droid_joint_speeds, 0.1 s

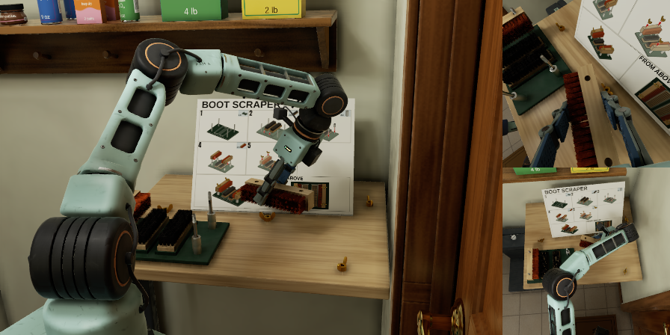R joints -26 57 -62 80 -104 -93 -130, 609 67 928, 2 53 -85, 100 -3 0, 55. Torso joints 293. Base. Camera -364 -527 1414, 78 52 -35, 54 -84 -5

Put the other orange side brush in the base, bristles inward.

[-1.22, -0.69, -0.39, 1.14, 0.11, 1.04, 1.21, 0.70, 0.012, 0.000, 0.000, 0.00]
